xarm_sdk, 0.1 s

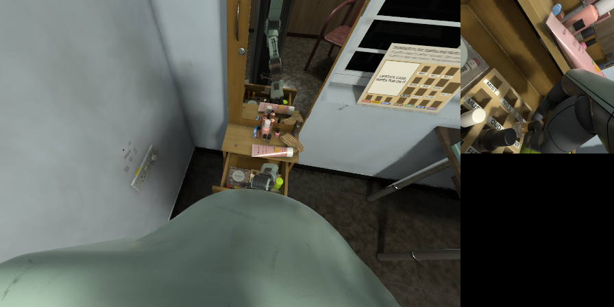R 532 -96 71, 4 -35 -94, 100 2 4, 7, tips 21 38 148, 21 74 150, 9 54 75, -14 52 67. Base. Camera 96 17 1005, 50 13 -86, 25 -97 0
arm.set_servo_cartesian([531.7, -96.5, 71.3, 177.6, 20.6, 90.1])
arm.set_gripper_position(51)
arm.move_thumb(20.8, 38.0, 148.2)
arm.move_index(21.5, 73.6, 150.1)
arm.move_middle(8.5, 54.4, 75.4)
arm.move_ring(-13.7, 52.1, 67.3)
base.move(0.0, 0.0, 0.0)

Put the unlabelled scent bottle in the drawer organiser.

arm.set_servo_cartesian([531.7, -96.5, 69.3, 177.5, 20.5, 90.1])
arm.set_gripper_position(0)
arm.move_thumb(21.8, 49.1, 145.2)
arm.move_index(23.1, 61.9, 146.7)
arm.move_middle(8.5, 54.5, 75.3)
arm.move_ring(-13.7, 52.2, 67.4)
